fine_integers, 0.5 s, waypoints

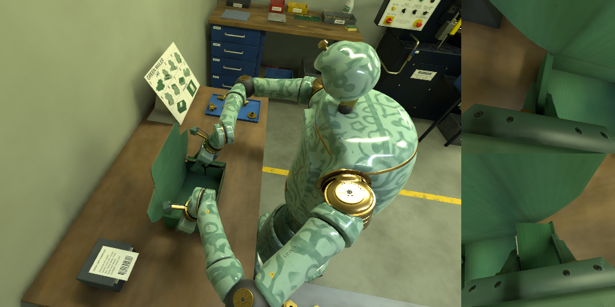R 534 -17 887, 52 1 -86, 2 -100 1, 54. L 526 230 830, 42 0 -91, -1 -100 -1, 9. Base. Camera 345 560 1609, 6 -67 -74, -98 -16 7
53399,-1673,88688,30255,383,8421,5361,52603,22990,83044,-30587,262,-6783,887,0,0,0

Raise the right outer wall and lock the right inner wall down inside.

53523,-1387,88943,31134,450,8433,4691,52741,22941,82904,-30589,251,-6774,404,-16,6,5
